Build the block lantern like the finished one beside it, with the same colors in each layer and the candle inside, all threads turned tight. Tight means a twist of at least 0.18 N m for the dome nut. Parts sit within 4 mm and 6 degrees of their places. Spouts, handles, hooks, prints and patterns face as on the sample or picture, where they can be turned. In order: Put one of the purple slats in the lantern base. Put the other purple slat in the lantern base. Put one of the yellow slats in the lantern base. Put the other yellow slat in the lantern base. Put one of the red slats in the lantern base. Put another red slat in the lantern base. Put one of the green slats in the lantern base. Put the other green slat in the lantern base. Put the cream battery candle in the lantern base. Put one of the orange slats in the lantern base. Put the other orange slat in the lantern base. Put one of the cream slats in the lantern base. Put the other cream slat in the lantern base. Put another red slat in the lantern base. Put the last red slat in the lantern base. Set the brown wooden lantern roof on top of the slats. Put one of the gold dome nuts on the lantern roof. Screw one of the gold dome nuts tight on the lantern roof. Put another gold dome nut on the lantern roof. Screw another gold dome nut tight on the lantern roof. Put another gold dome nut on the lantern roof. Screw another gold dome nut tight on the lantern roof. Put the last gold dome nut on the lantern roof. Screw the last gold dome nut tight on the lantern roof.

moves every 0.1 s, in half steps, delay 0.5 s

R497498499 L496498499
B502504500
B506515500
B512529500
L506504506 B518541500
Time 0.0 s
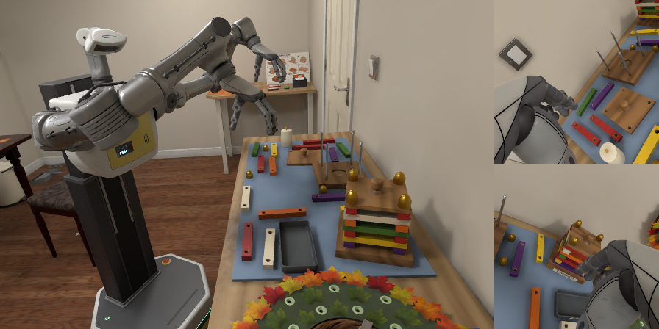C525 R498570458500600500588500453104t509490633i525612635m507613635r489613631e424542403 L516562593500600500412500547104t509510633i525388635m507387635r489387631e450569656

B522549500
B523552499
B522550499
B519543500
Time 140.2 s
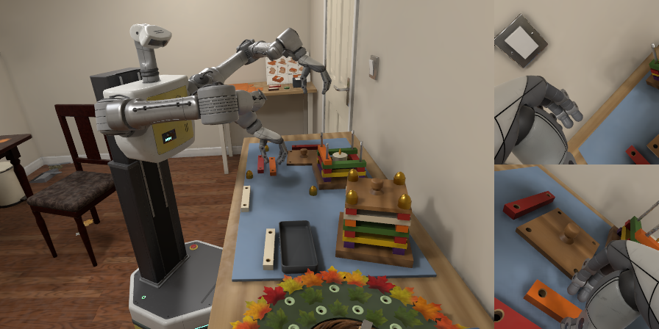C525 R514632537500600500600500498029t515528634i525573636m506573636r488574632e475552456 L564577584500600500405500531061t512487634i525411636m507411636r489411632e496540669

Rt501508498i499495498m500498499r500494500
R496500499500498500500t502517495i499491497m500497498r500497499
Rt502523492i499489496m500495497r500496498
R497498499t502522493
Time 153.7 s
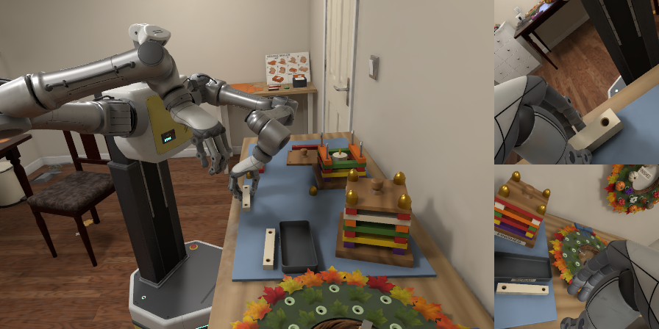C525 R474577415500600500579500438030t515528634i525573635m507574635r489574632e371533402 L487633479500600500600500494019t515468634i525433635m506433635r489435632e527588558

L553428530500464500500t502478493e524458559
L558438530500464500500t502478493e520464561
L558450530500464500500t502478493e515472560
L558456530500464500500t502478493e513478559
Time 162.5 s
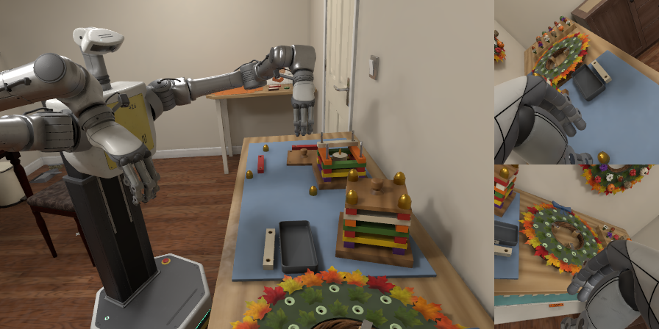C525 R440577388500600500579500439030t515528634i525573635m507574635r489574632e338533376 L535586491500600501509499600030t515472634i525427636m507426635r488425631e501558591

hold
hold
L492498490i500499500
L483500472500496500500
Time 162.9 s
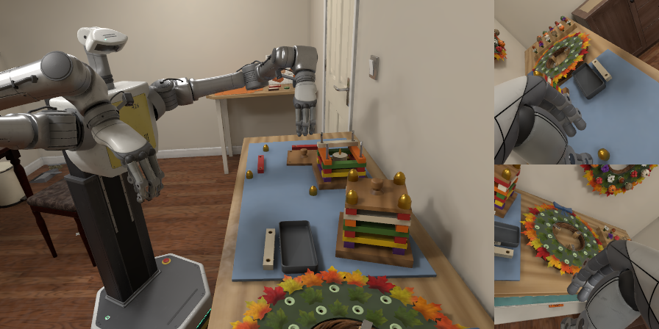C525 R441577389500600500579500439030t515528634i525573635m507574635r489574632e338533376 L536586492500600500509500600030t515472634i525427636m507426635r488425631e501558591

L475508449500486500500
L472516434498474501500
L467522427498468501500
L465524428499464498500
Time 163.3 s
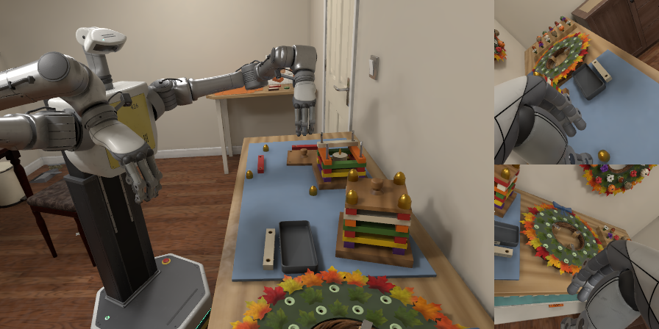C525 R441577389500600500579500439030t515528634i525573635m507574635r489574632e338533376 L536586491500600500508500600030t515472634i525427636m507426635r488425631e501558591

L465524428499462498500
L466524429497462499500
L470524434499462498500
L471524438499462498500e502508435
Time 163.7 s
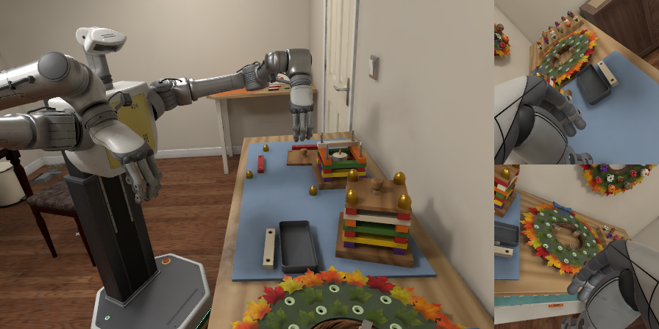C525 R441577389500600500579500439030t515528634i525573635m507574635r489574632e338533376 L531589479499600500495500600031t515472634i525426636m507426635r488425631e503559584

L472524440497460499500
L473524442498460501500
L473524444500462500500
L473524444499462498500
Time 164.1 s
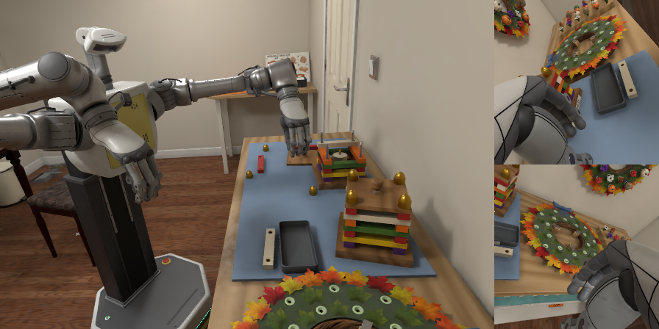C525 R441577389500600500579500439030t515528634i525573635m507574635r489574632e338533376 L524594464500600500468500595031t515472634i525426636m507426635r488425631e504561572

L473524442499462498500
L474526441500462500500
L473528442500462500500
L473528442499462498500e471510413
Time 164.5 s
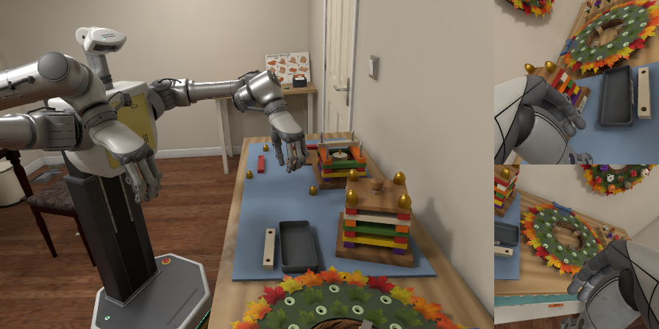C525 R441577389500600500579500439030t515528634i525573635m507574635r489574632e338533376 L519599452499600500445500583031t515472634i525426636m507426635r488425631e504563562

L473528442499464498500
L472532440499462498500
L470538436499462498500
L469540432500464500500
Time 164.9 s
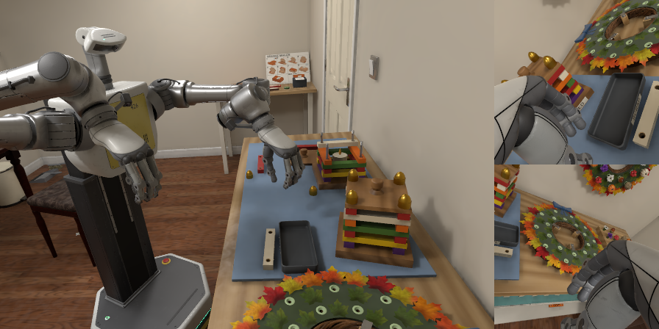C525 R441577389500600500579500439030t515528634i525573635m507574635r489574632e338533376 L514605439499600500423499564031t515472634i525426636m507426635r488425631e501566545

L470542436500466500500
L471546444499470498500
L480540463499480498500e446514439
L489530481499490498500
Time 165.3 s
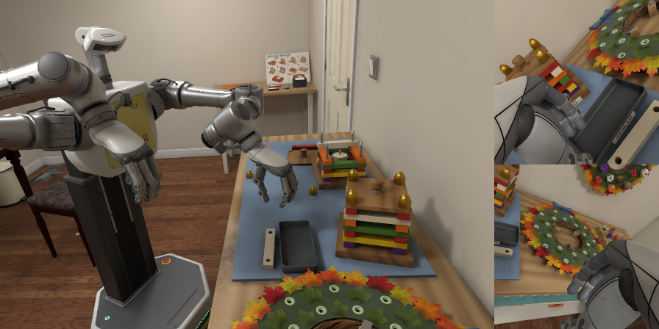C525 R441577389500600500579500439030t515528634i525573635m507574635r489574632e338532376 L508612425499600500408500540031t515472634i525426636m507426635r488425631e494569525

L496516495
hold
hold
hold
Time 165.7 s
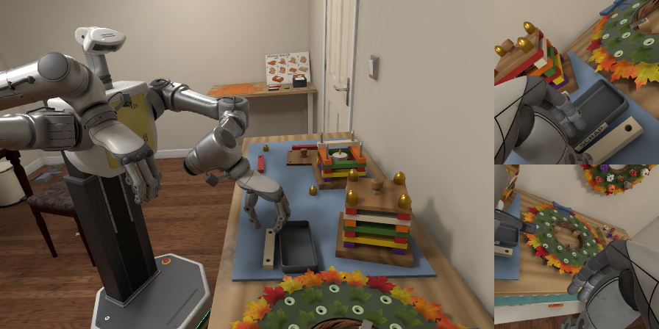C525 R441577389500600500579500439030t515528634i525573635m507574635r489574632e338532376 L502621411499600500401499516031t515472634i525426636m507426635r488425631e480574506

L499508503500502500500
L499518503500504500500
L499520503
L498516505
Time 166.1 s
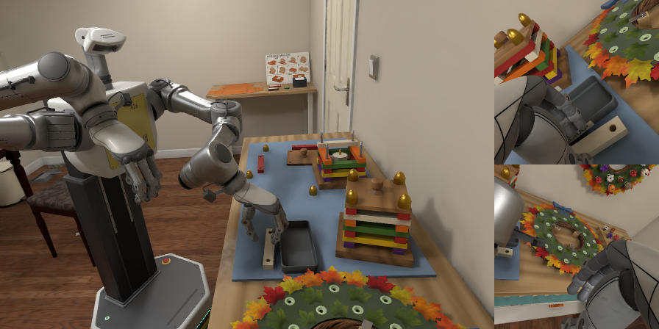C525 R441577389500600500579500439030t515528634i525573635m507574635r489574632e338533376 L501626408500600500401500511031t515472634i525426636m507426635r488425631e476575502

L498514505
L499510503
L494504502
L487500505
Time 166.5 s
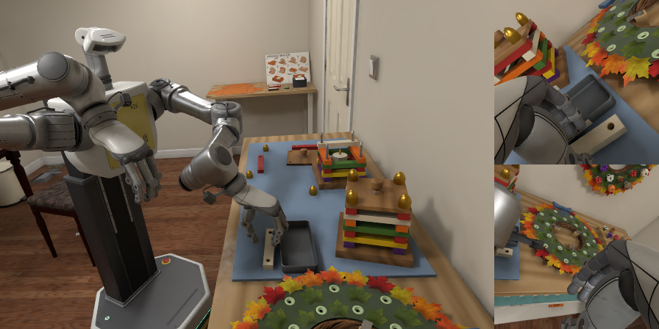C525 R441577389500600500579500439030t515528634i525573635m507574635r489574632e338533376 L501628408500600500401500513031t515472634i525426636m507426635r488425631e476576502

L485500505
L485500505m499500500
L485500505
L485500505i500502499
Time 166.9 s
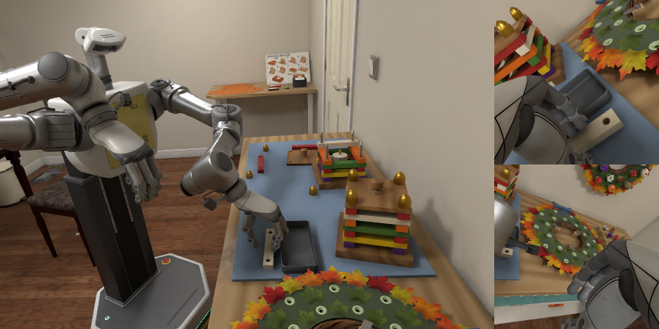C525 R441577389500600500579500439030t515528634i525573635m507574635r489574632e338533376 L501632408500600500401500513031t515472634i525426636m507426635r488425631e476578502

L497496503
L507494502m500499501
L513490502
L513490502
